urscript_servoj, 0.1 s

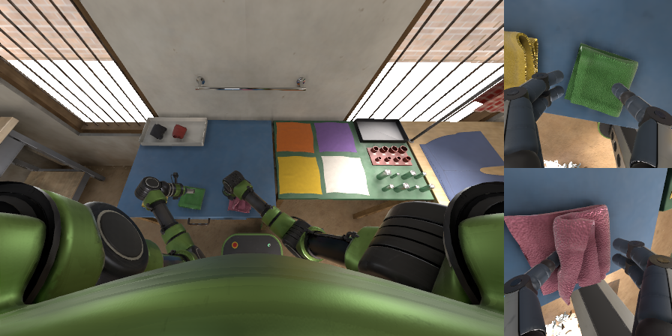R joints -46 6 81 11 -74 139, 368 55 802, -3 -40 -92, -8 -91 40, 66, tips 0 -42 145, 12 41 147, -12 41 147. L joints 38 -11 106 37 -103 55, 383 364 852, 25 10 -96, 6 -99 -9, 65, tips 0 42 145, 12 -40 146, -12 -40 146. Torso joints 719. Base. Head 0 63. Camera 95 2 1705, 45 0 -89, 0 -100 0
servoj([-0.8039, 0.1010, 1.4157, 0.1852, -1.2929, 2.4268]) # right
rq_move(121) # right
set_thumb([0.000, -0.042, 0.145]) # right
set_index([0.012, 0.041, 0.147]) # right
set_middle([-0.012, 0.041, 0.147]) # right
servoj([0.6693, -0.1982, 1.8436, 0.6464, -1.7985, 0.9554]) # left
rq_move(124) # left
set_thumb([0.000, 0.042, 0.145]) # left
set_index([0.012, -0.040, 0.146]) # left
set_middle([-0.012, -0.040, 0.146]) # left
set_torso([0.719])
set_base([0.000, 0.000, 0.0000])
set_head([0.0007, 1.1007])

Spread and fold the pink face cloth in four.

servoj([-0.7670, 0.0522, 1.4663, 0.2728, -1.2240, 2.3660]) # right
rq_move(116) # right
set_thumb([0.000, -0.043, 0.145]) # right
set_index([0.012, 0.042, 0.147]) # right
set_middle([-0.012, 0.042, 0.147]) # right
set_thumb([0.000, 0.041, 0.145]) # left
set_index([0.012, -0.041, 0.146]) # left
set_base([0.000, 0.000, -0.0003])
set_head([0.0025, 1.1003])
